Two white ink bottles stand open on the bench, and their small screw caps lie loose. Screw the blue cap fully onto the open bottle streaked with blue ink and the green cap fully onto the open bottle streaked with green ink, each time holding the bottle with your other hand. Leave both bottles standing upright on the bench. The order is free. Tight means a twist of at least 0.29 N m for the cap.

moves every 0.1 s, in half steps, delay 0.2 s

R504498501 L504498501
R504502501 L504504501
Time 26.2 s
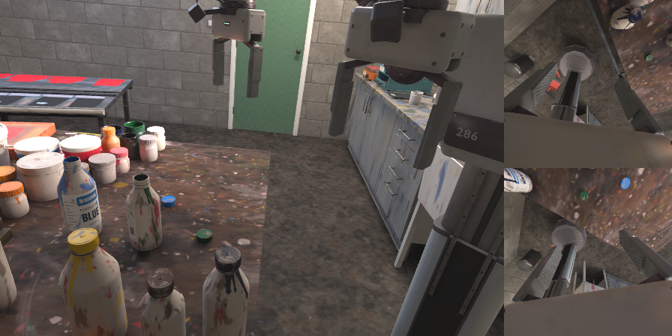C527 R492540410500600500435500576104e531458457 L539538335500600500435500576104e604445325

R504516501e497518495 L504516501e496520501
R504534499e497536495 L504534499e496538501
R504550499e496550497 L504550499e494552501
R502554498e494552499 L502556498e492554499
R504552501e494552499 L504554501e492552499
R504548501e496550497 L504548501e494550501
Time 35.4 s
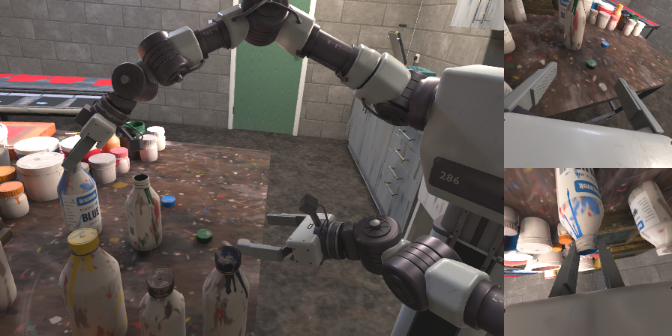C527 R405584396437575482527500404031e505504431 L507602375419534548551500586104e595569283

R509468497500498500500
R522458477500488500500
R544462454500474502500
R564472429500460502500
R578486415500450502500
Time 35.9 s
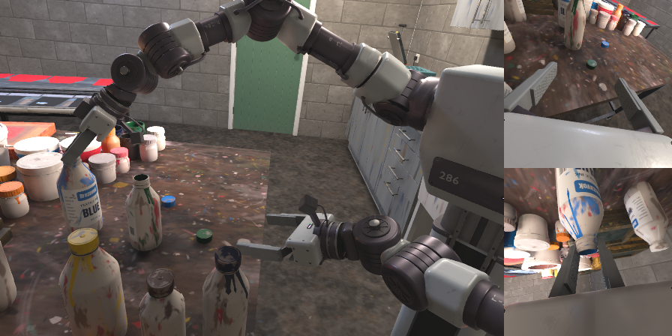C527 R408579392438575477535500406031e508500433 L507602375419534548551500586104e595569283

R586494406498444500500
R586496406498442500500
R588496405500442500500
R589496409500444500500e496506499
R596494418500442500500e493512505
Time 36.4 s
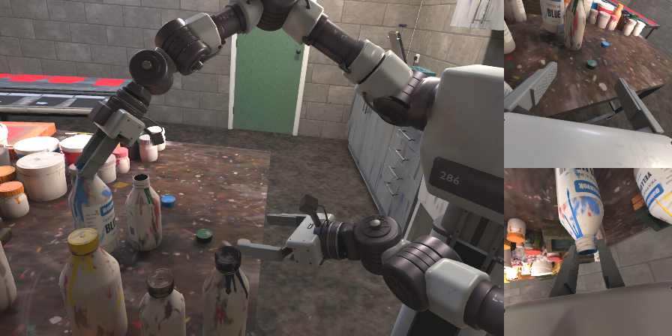C527 R429577369456575451575500434031e510495436 L507602375419534548551500586104e595569283

R599494437498440500500e496510510
R606494468498438500500e503502519
R611496500500438500500e509498532
R615494528500440500500
R616496547500442500500
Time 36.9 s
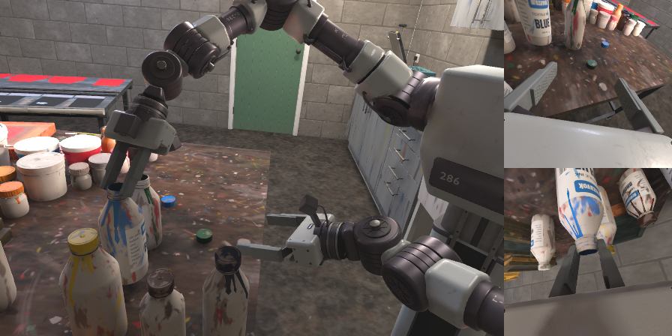C527 R453577359485575436598500478031e512495441 L507602375419534548551500586104e594569283

R617496555500444500500
R616496557500444500500
R614496559500444498500
R608498558500446498500
R595500552500452500500
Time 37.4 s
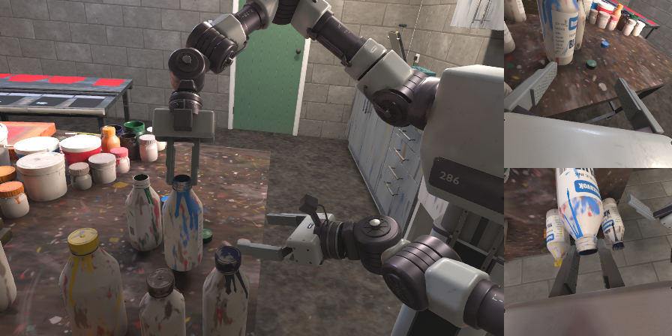C527 R480577373516575436597500524031e518492453 L507602375419534548551500586104e595569283

R578502543500460500500
R552510529500472500500
R530520517500486498500
R513528508
R507528505500500498522
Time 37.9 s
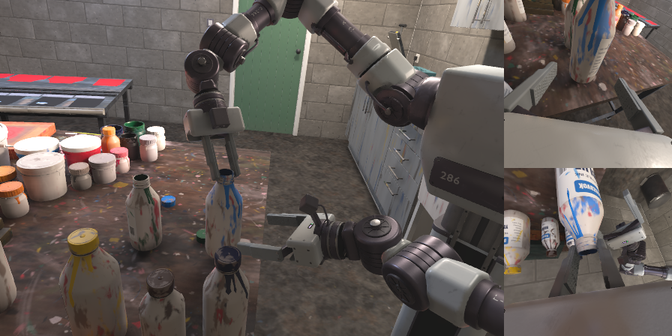C527 R493579380531575442588500547031e521490455 L507602375419534548551500586104e594569283

R504518503500500500500
hold
hold
hold
hold
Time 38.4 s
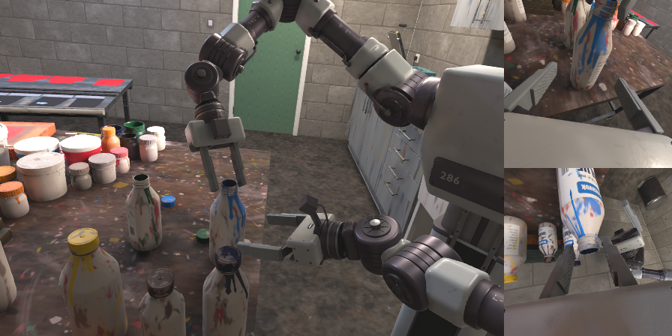C527 R494584380532575442588500547053e519492455 L507602375419534548551500586104e594569283

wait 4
R504498499
hold
hold
hold
R502484500504500503500
R499470506507498505500
R484468522516496513500
R469482542522494516500 L504498499
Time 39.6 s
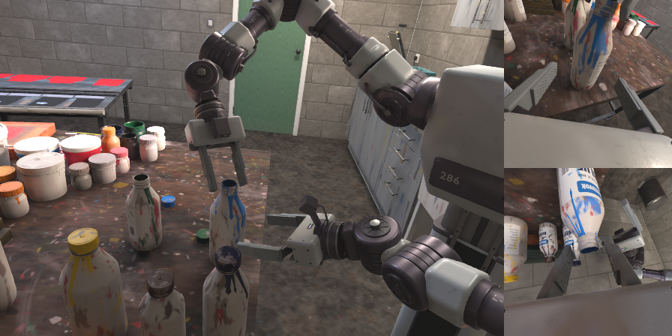C527 R493581381530577444588500548053e521489454 L507602375419534548551500586104e594569283

R450514561525494518500e497484465
R438546573526496516500
R430568582524496516500
R430570584524496516500e463528466
R432568582526494516500e463534468
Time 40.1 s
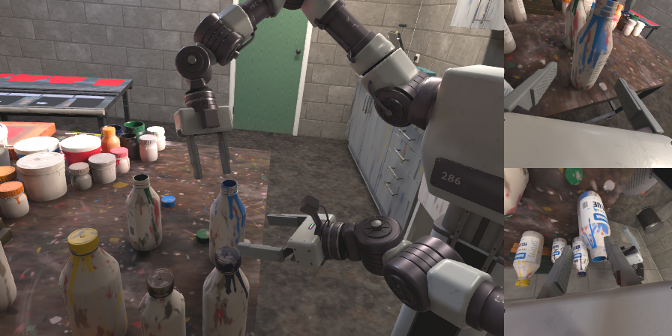C527 R479588397521590462585502552053e520486447 L507602375419534548551500586104e594569283

R432566582526494516500e461538463
R432566582526494516500
R432564582526494516500
R431564580526496516500
R433564580524496516500
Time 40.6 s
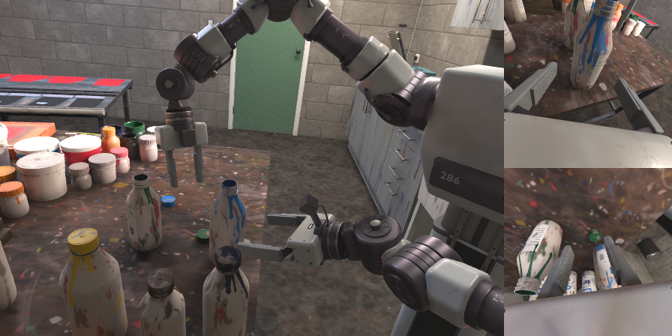C527 R463603415511597480583502556053e512494439 L507602375419534548551500586104e595569283

R440556571522496514500
R452546561518496511500
R465532543515496510500
R477522531511498508500
R490510515
